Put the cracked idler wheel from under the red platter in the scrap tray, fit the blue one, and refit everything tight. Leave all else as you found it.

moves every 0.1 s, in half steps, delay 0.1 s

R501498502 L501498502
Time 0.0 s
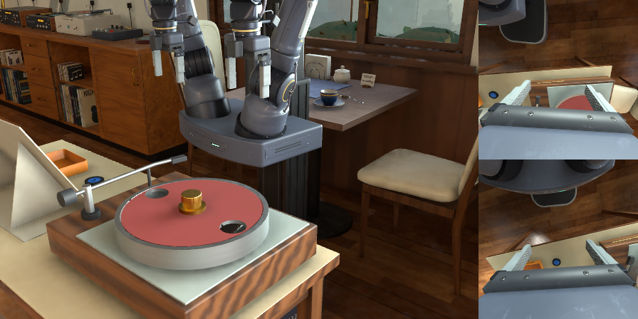C522 R447582610500600500561500421110e444505686 L502575538500600500561500421110e547508602

R501494502 L501492502
R501480502e500482500 L499480503e500482500
R499462503e501464502 L499462503e501464502
R500452504e501454502 L500452504e501454502
R502454504e498458501 L502454504e501458502
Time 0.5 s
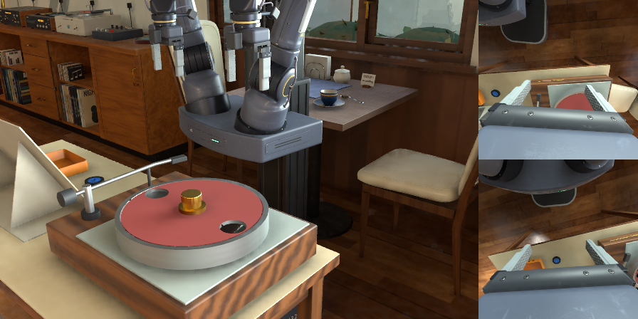C522 R447575610500600500561500421110e444499686 L502569538500600500561500421110e547502602

R501460502e499460498 L501460502e500458500
R499474503e501466497 L501472502e499466498
hold
hold
hold
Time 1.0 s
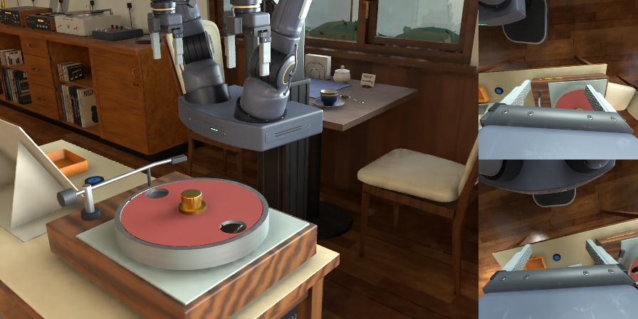C522 R447570610500600500562500421110e444492686 L502563538500600500562500421110e547495602

R501498502
hold
B501502501
B504510504
B508521508
B513533511
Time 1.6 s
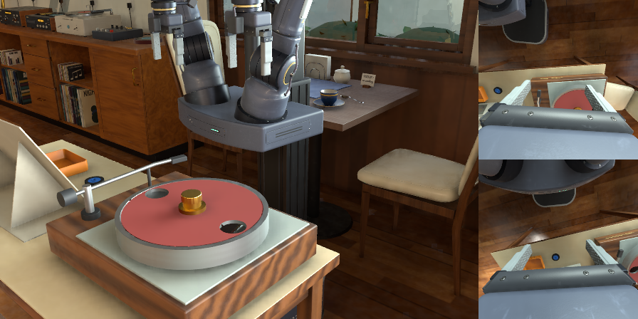C522 R449570605500600500562500422110e445492680 L505562535500600500562500422110e549495598

B516542515
B519550518
B521556521
B522559522
B523560522
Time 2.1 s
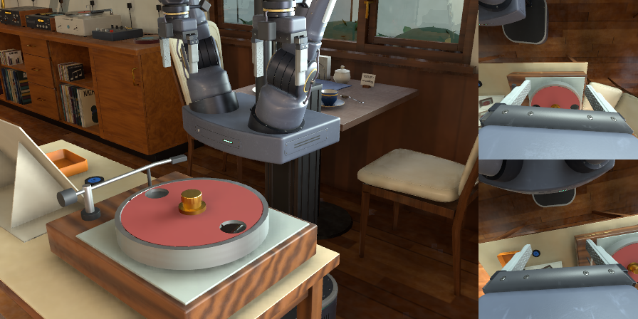C522 R462570573500600500568500426110e453492649 L523563506500600500568500426110e563495574

B522559521
B521555520
B518547517
B515539514
B511528510
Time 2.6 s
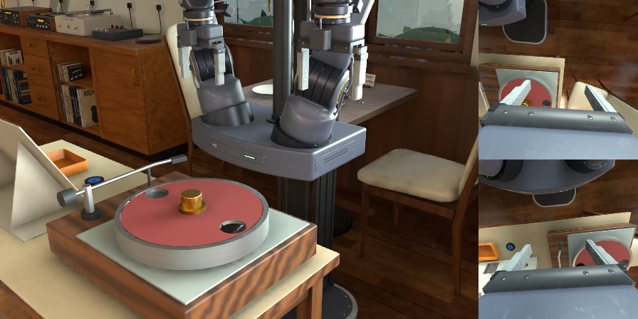C522 R478570543500600500573500431110e463492618 L543563480500600500573500431110e578495550

B506516506
hold
hold
hold
hold
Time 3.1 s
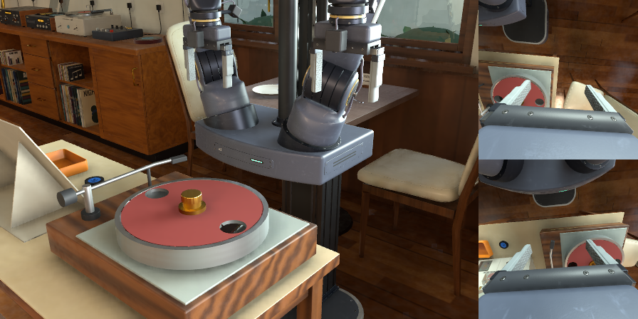C522 R480570539500600500573500432110e465492614 L546563477500600500573500432110e580495547

hold
hold
hold
R483512511500500500464 L483512502500520500460
R465528520 L466528499500544500460
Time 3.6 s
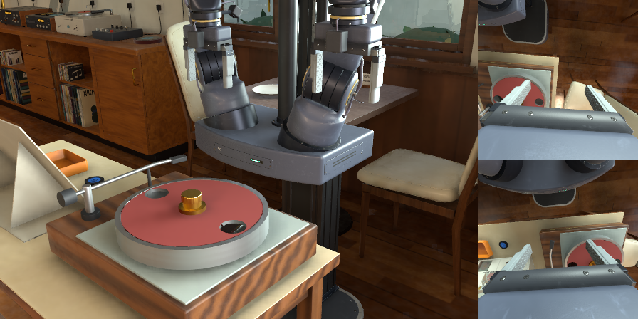C522 R479571539500600500573500432110e465492614 L545564477500600500569500428110e580495546

R446544527 L448542499500566500460
R435552532 L437552498500582500500
R431556536 L432556498498588501460
R431556536 L433556495498588501500
R429558537 L431558496500590500500
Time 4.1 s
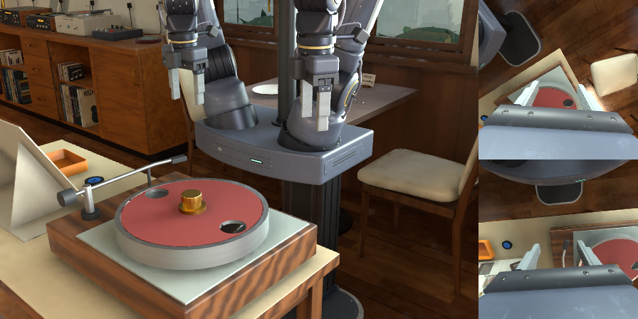C522 R463585547500600500573500432074e460493618 L529578475500600500504500400070e574496535

R428558535 L431558496500590500500
R430556535 L431556496499590503500
R429556537 L429552497499592503500
R429548537 L427540496498590501500
R425536537 L421526494498588501500
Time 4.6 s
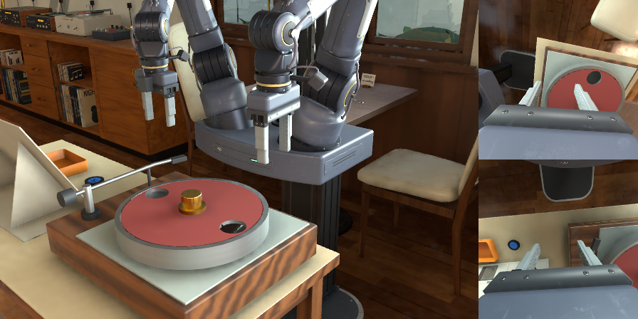C522 R443600556500600500573500432074e455494618 L509593474500600500427500431066e563499519

R419520540 L417512494500588500500
R416508542 L412504494501588502500
R414502543 L412500494501588502500
R414500543 L414500493498588501500
R412498543 L417506494498584501500
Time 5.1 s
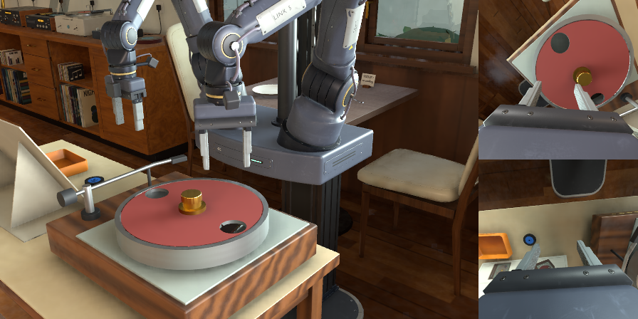C522 R420603567500600500573500432074e450496621 L486595472500600500400500508066e549506506

R416496542 L427512496501574502500
R418488541 L446520495501556502500
R428482535 L470524497498532501500
R458486523 L487524502498514501500
R487494509 L496520502
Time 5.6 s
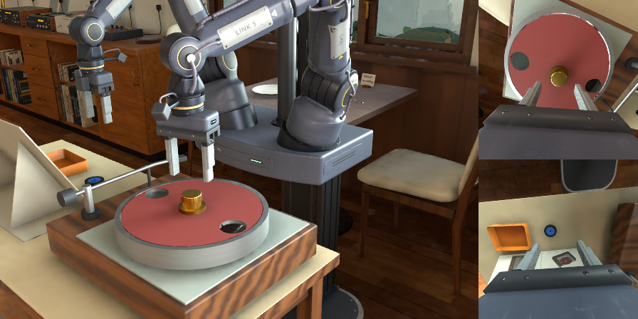C522 R401601577500600500573500432074e446497622 L473600471500600500413500549066e540513499

R501498502 L503512501
hold
L503500501
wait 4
R505498502 L504498503
hold
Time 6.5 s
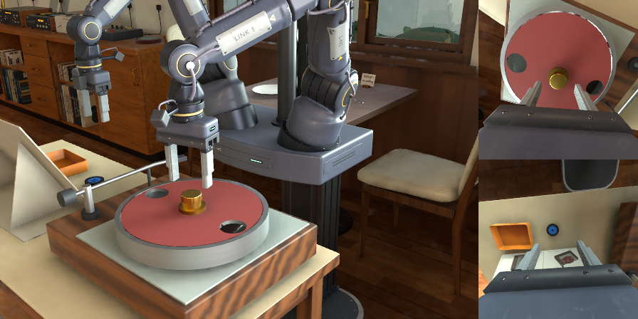C522 R401601577500600500573500432074e446497623 L473602471500600500413500549066e540513499

R503498501
hold
hold
L502524499
L502548499
L502552499
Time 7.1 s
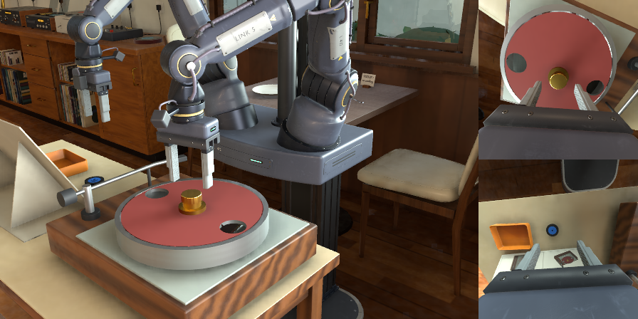C522 R401601577500600500573500432074e447497623 L473605471500600500413500549066e539515497

L502540499
L503522501
hold
hold
L501498502500500500463
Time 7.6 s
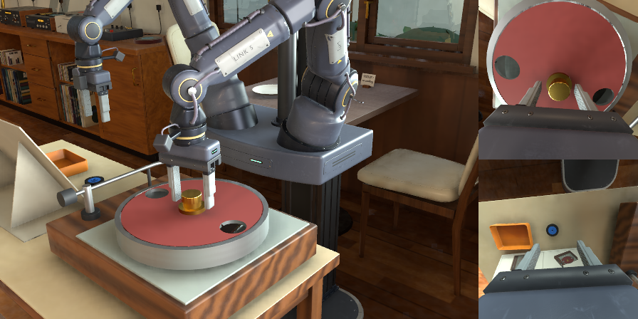C522 R401601577500600500573500432074e447497623 L473613471500600500413500549066e538517496

hold
hold
hold
hold
hold
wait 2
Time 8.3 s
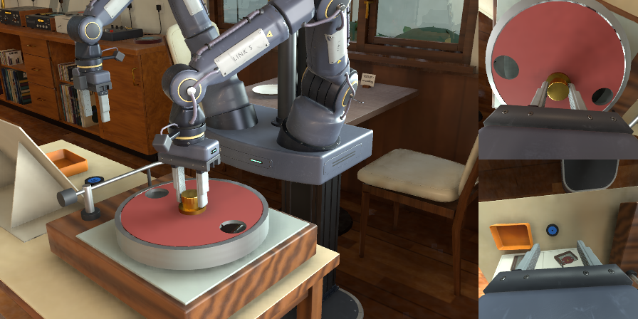C522 R401601577500600500573500432074e447497623 L473613471500600500413500549039e538517496

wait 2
L504498500500454500500
L504498500500408500500
L504498500500390500500
L504498500500388500500
L504498500500386500500
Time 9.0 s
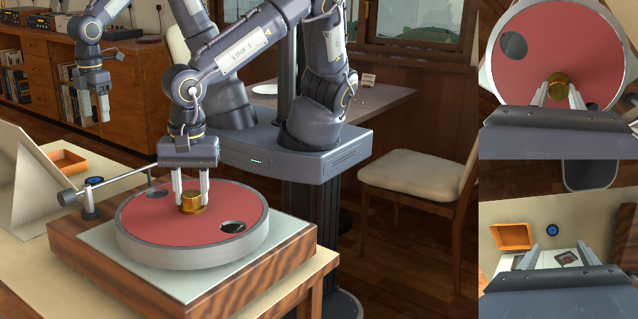C522 R401601577500600500573500432074e447497623 L473613471500600500401500487039e535514499

L504498500499386498500
L506498499499386498500
L506498499499386498500
L506498499499386498500
L506498499499388498500
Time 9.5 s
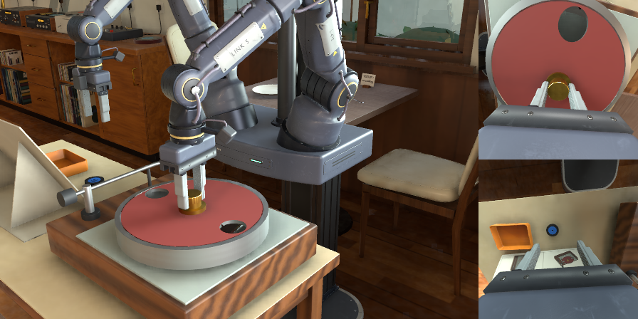C522 R401601577500600500573500432074e447497623 L473613471499600500460500408039e530511505

L506498499500386500500
L507498501500386500500
L507498501502384499500
L507498501501384497500
L505498502502386499500
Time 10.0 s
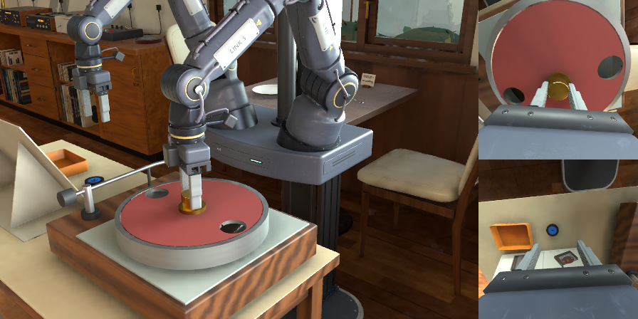C522 R401601577500600500573500432074e447497623 L473613471499600500559500419039e524509511

L505498502502388499500
L505498502502388499500
L505498502502384499500
L505498502500384500500
L505498502500388500500
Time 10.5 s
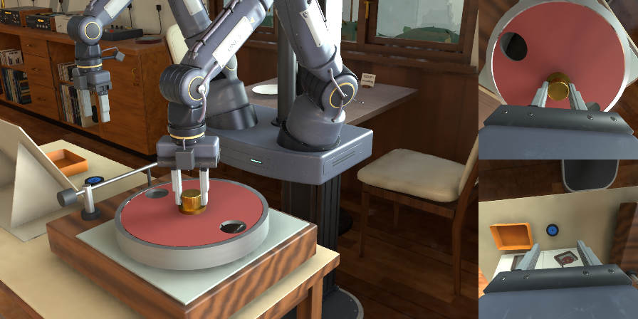C522 R401601577500600500573500432074e447497623 L473612470500600500599500511039e517508517

L505498502500388500500
L505498502499386498500
L504498500501388497500
L503498501502384499500
L503498501502386499500
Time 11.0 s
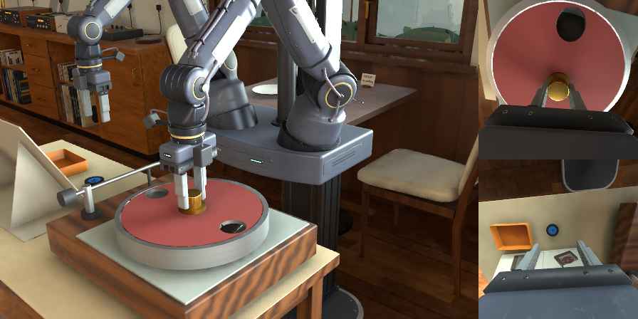C522 R401601577500600500573500432074e447497623 L473612471500600500542500591039e510509525

L503498501502392499512
L503498501502426499500
L504498500502462499500
hold
L503500501500496500500
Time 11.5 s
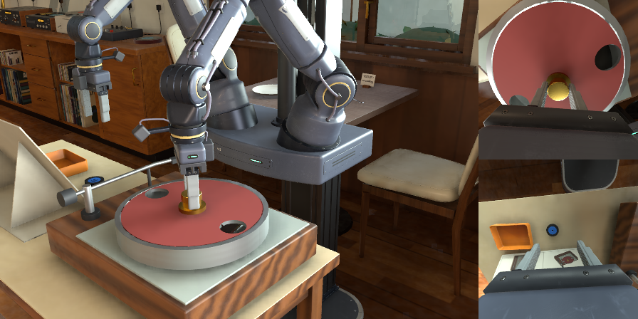C522 R401601577500600500573500432074e447497623 L473612470500600500475500597051e505511529

L501500502
hold
hold
hold
L503498501500546500500
L503498501500592500500
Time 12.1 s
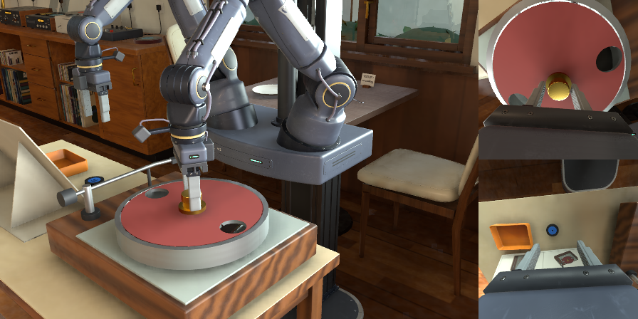C522 R401601577500600500573500432074e447497623 L473612471500600500478500598051e506511528

L503498501500612500500
L503500501500614500500
L501500502500612500500
L503498501500612500500
L502498499500610500500
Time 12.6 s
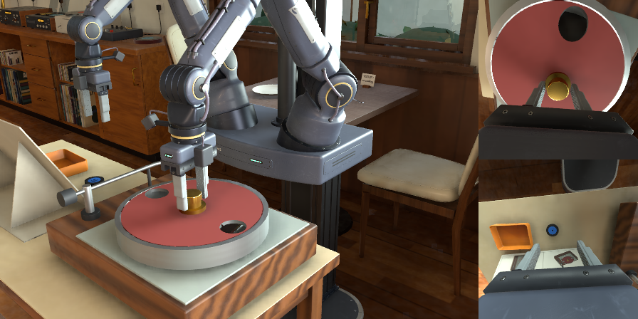C522 R401601577500600500573500432074e447497623 L473613471500600500572500569051e514509520

L503498501500610500500
L501498502501614502500
L501498502500614500500
L502498499500610500500
L501498502500612500500
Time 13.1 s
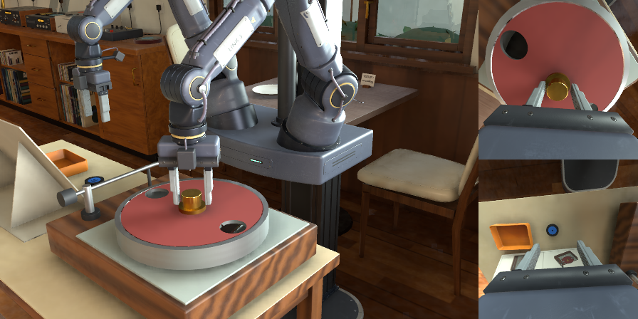C522 R401601577500600500573500432074e447497623 L473612471500600500596500473051e522509513

L501500502500612500500
L501500502500614500500e516506479
L503498501500610500500
L503498501500610500500
L503498501500612500500
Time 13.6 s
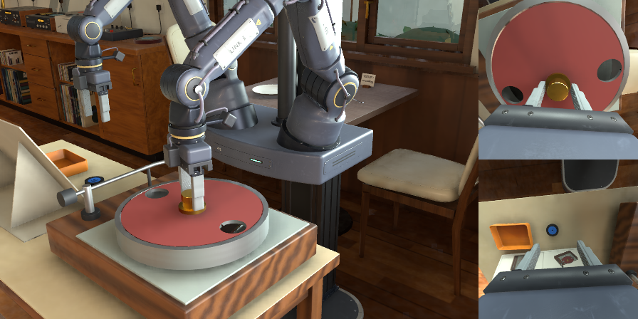C522 R401601577500600500573500432074e446497623 L473612471500600500526500403051e528510507

L503498501500612500500
L501500502500612500500
L501500502500612500500
L501500502500612500500
L501498502500612500500
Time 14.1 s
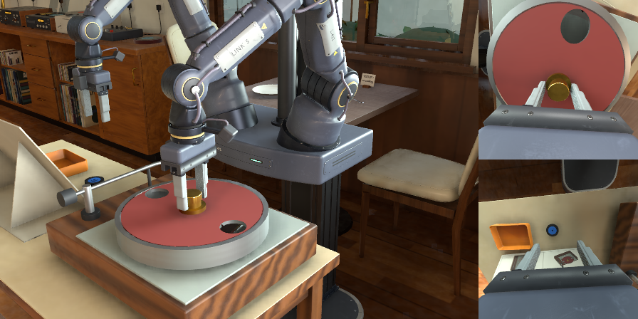C522 R401601577500600500573500432074e446497623 L473612471500600500430500429051e533513501

L501498502500614500500
L503498501500614500500
L503500501501612502500
L501500502501604502478
L501498502500574500500
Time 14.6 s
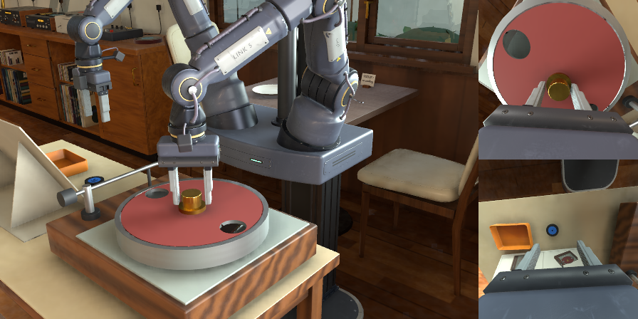C522 R401601577500600500573500432074e446497623 L473612471500600500403500525051e538517496

L501498502500538500500
L501498502500514500500
L503500501
hold
hold
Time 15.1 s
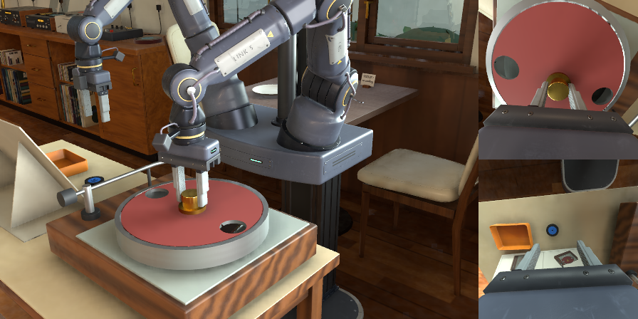C522 R401601577500600500573500432074e446497623 L473612471500600500413500549039e538517495

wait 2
L504500500500452500500
L504498500500406500500
L504500500500388500500
L504500500500386500500
L504500500500384500500
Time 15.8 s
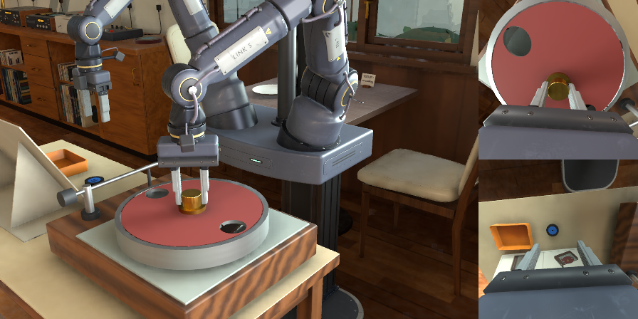C522 R401601577500600500573500432074e446497623 L473612471500600500402500479039e535515499

L504500500499384498500
L504500500499384498500
L504500500499386498500
L504500500499386498500
L504500500501386497500
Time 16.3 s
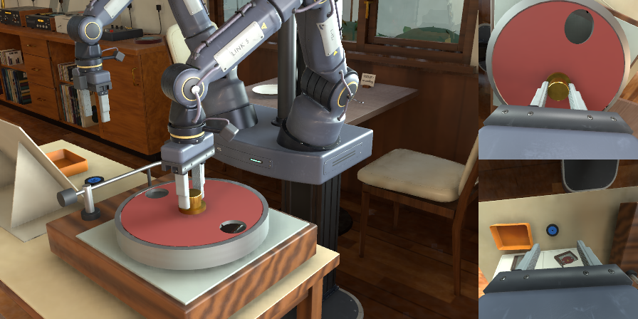C522 R401601577500600500573500432074e446497623 L473612471499600500469500405039e531511504

L504500500502384499500
L504500500502386499500
L505500502502386499500
L505500502502384499500
L505500502502386499500
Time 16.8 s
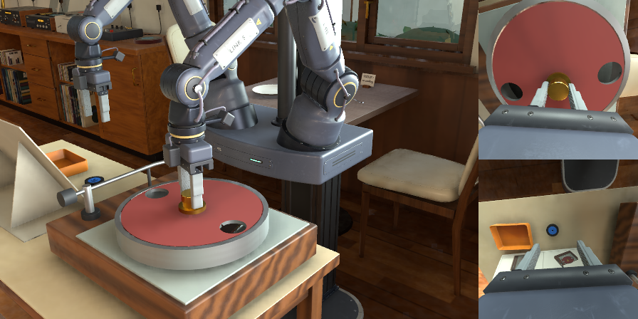C522 R401601577500600500573500432074e446497623 L473612471500600500567500426039e525509510

L505500502502386499500e468498529
L505500502502386499500
L505500502502386499500
L505500502500388500500
L504500503500384500500
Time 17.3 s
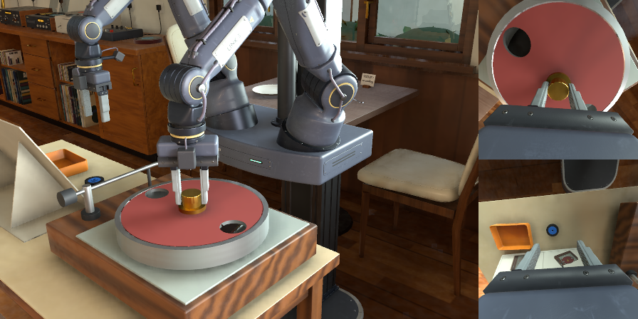C522 R401601577500600500573500432074e447497623 L473612471500600500598500519039e518508518

L504500503500384500500
L503500501500386500500
L503500501500386500500
L503500501501386497500
L503500501501386497500
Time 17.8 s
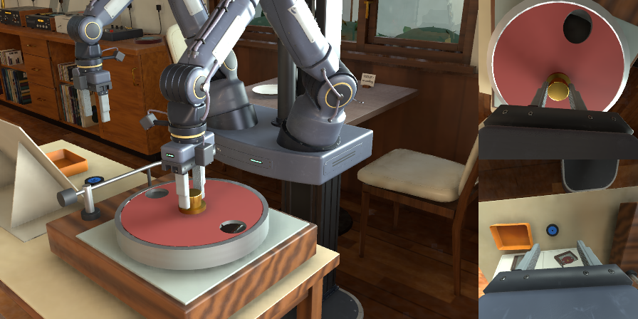C522 R401601577500600500573500432074e447497623 L473612471499600500531500595039e509510525

L503500501502396499512
L503500501500426500500
L503500501500462500500
L503500501502486499500
hold
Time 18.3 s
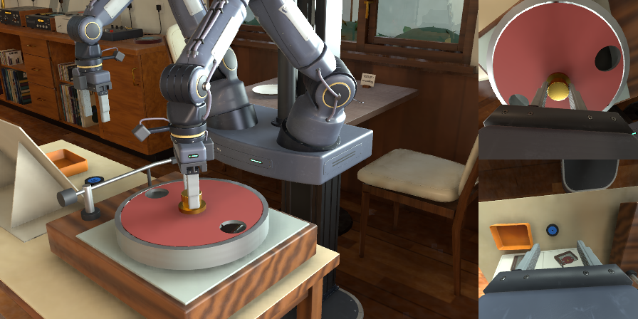C522 R401601577500600500573500432074e447497623 L473612471500600500475500597048e505511529

L503498501500500500500
hold
hold
hold
L502500499500546500500
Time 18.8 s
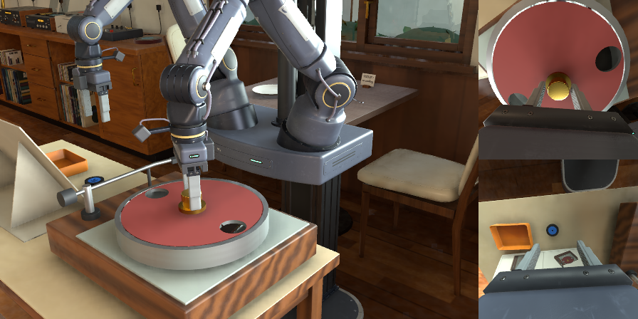C522 R401601577500600500573500432074e447497623 L473612471500600500474500597051e505511529

L502500499500594500500
L502498499500614500500
L501498502500612500500
L501498502500612500500
L503498501501610502500
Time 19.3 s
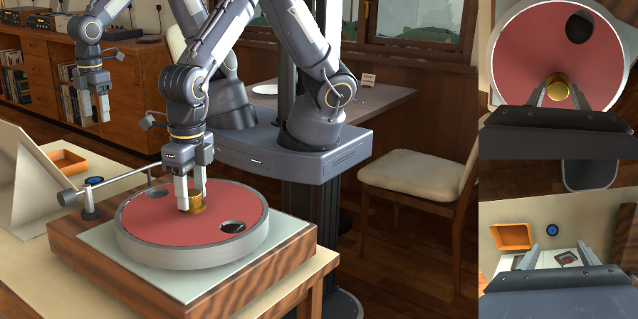C522 R401601577500600500573500432074e447497623 L473612471501600500564500577051e512509522

L503498501501612502500
L503498501500610500500
L501498502500612500500
L503500501500614500500
L503500501500610500500
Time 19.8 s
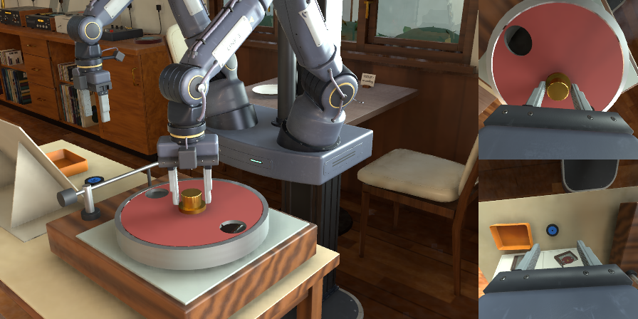C522 R401601577500600500573500432074e447497623 L473612471500600500599500483051e520509515

L503498501500612500500
L501498502501612502500
L501498502501610502500
L503498501500610500500
L503500501500610500500
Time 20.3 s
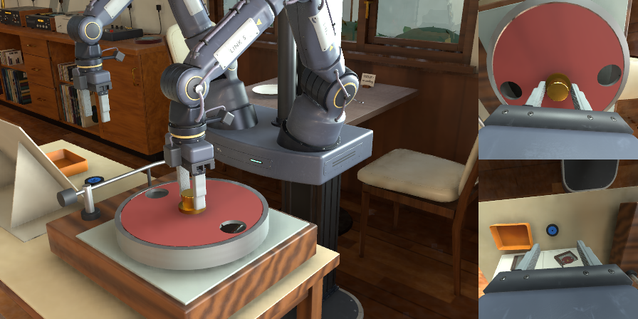C522 R401601577500600500573500432074e447497623 L473612471500600500536500407051e527510508

L500500500500612500500
L501498502500612500500
L501498502500612500500
L503500501500612500500
L503500501501610502500
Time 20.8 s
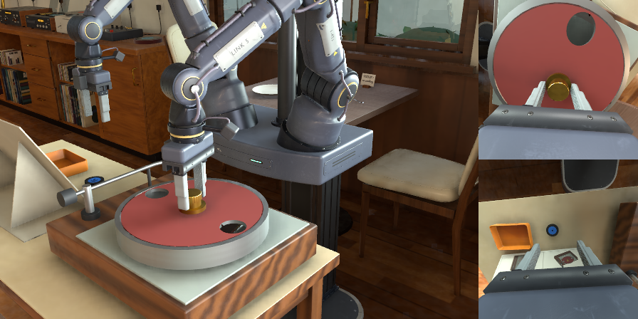C522 R401601577500600500573500432074e447497623 L473612470500600500437500422051e532513502

L501500502501612502500
L501498502500610500500
L501498502498612501500
L501498502498612501500
L503498501500606500478
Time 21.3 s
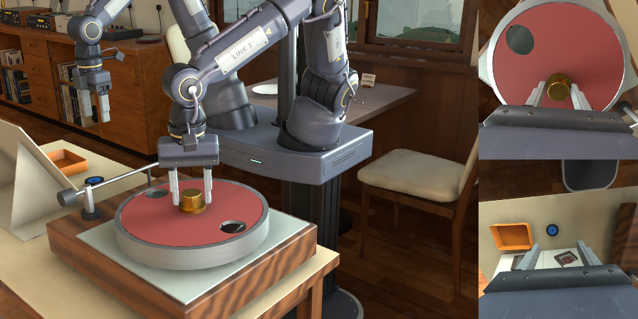C522 R401601577500600500573500432074e447497623 L473612471500600500401500516051e537516497

L501500502500572500500
L501500502500538500500
L501498502500514500500
hold
hold
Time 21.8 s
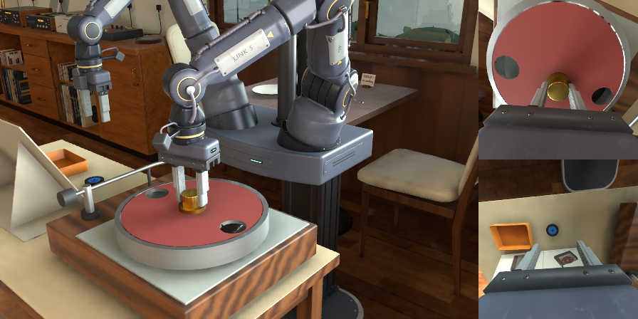C522 R401601577500600500573500432074e447497623 L473612471500600500413500549039e539518495

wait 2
L503498501500452500500
L503498501500406500500
L503498501500388500500
L503498501500388500500
L504498500500390500500
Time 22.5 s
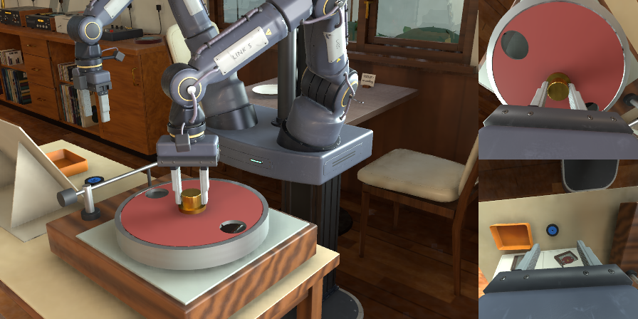C522 R401601577500600500573500432074e447497623 L473612471500600500401500487039e535515499

L504498500500388500500
L504498500500386500500
L504498500500386500500e475486526
L504498500499386498500
L504498500499390498500
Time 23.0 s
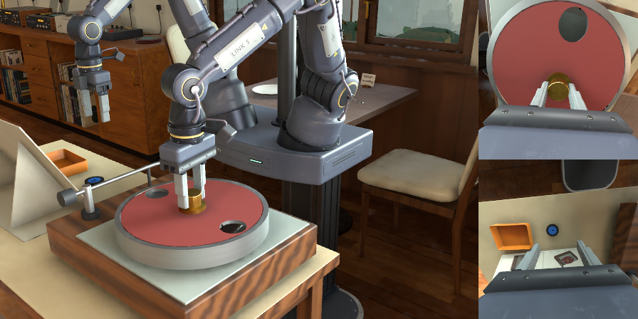C522 R401601577500600500573500432074e447497623 L473612471499600501461500408039e530511505

L504498500499388498500
L504498500499388498500
L505498502499386498500
L505498502500386500500
L505498502500390500500
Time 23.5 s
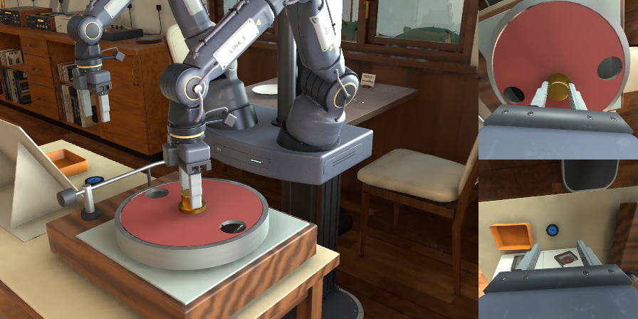C522 R401601577500600500573500432074e447497623 L473612471500600500560500420039e525509511

L505498502502388499500
L504498503502388499500
L504498503500386500500
L504498503500386500500
L504498503502390499500
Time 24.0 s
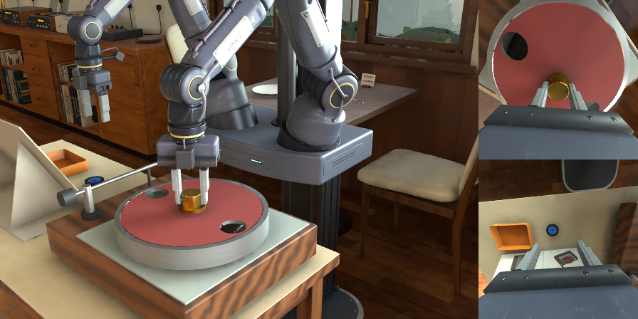C522 R401601577500600500573500432074e447497623 L473612471500600500599500511039e518508517

L504498503502388499500
L504498503499388498500
L503498501499388498500
L503498501501390497500
L503498501502388499500
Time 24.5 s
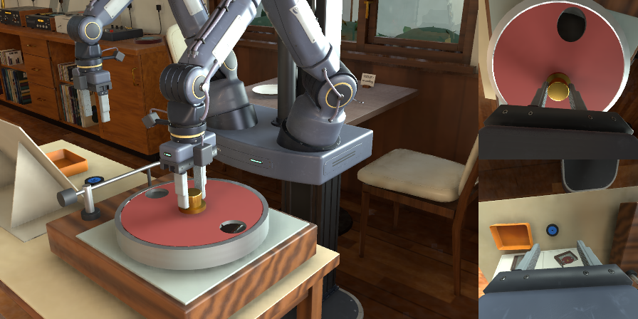C522 R401601577500600500573500432074e447497623 L473612471500600500541500591039e510509525

L503498501502396499512
L503498501502426499500
L503498501502460499500
L503498501502486499500
hold
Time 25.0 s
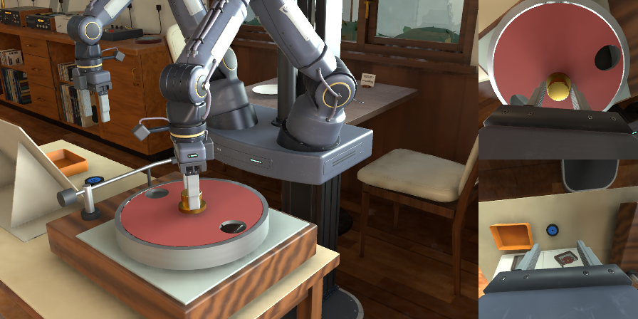C522 R401601577500600500573500432074e447497623 L473612471500600500475500597051e505511529

hold
hold
hold
L503500501500546500500
L503500501498592501500
L501498502501610502500
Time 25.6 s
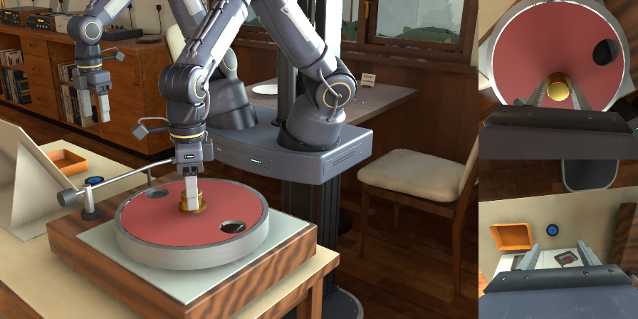C522 R401601577500600500573500432074e447497623 L473612471500600500507500600051e508510526

L501498502500614500500
L502498499500610500500
L503498501500610500500
L503498501501610502500
L501498502501614502500
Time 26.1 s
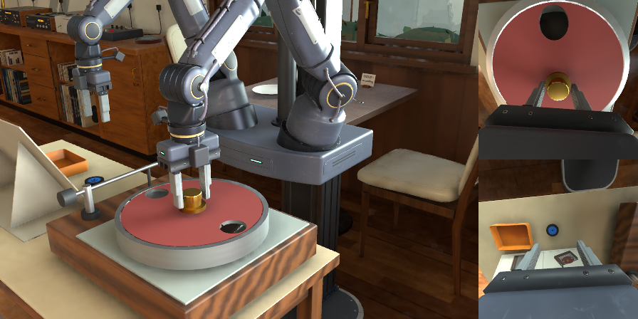C522 R401601577500600500573500432074e447497623 L473612471500600500590500544051e516508519

L501498502500612500500
L501498502500614500500
L503498501500610500500
L503500501500610500500
L501500502500614500500
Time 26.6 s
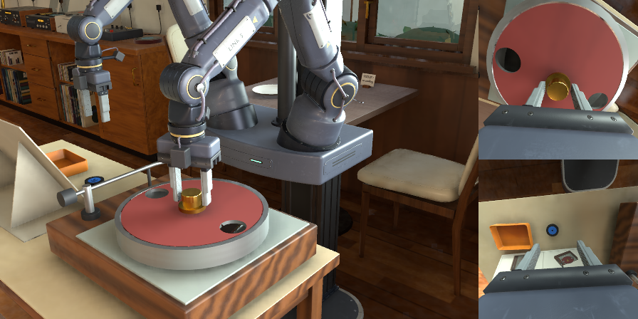C522 R401601577500600500573500432074e447497623 L473612471500600500583500445051e523509512

L501498502500612500500
L503498501500612500500
L503500501500612500500
L501500502500612500500
L501498502500612500500
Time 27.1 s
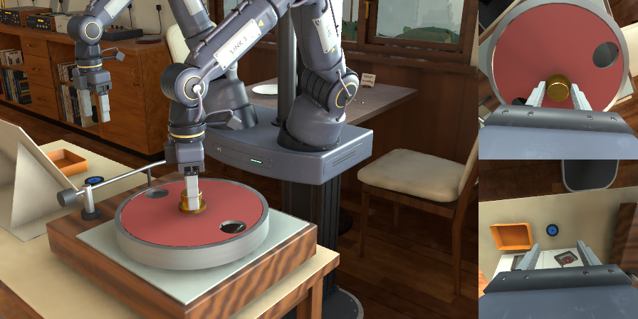C522 R401601577500600500573500432074e447497623 L473612471500600500495500400051e529511506

L503498501500612500500
L503498501500614500500
L501500502500614500500
L501500502500612500500
L501498502500612500500
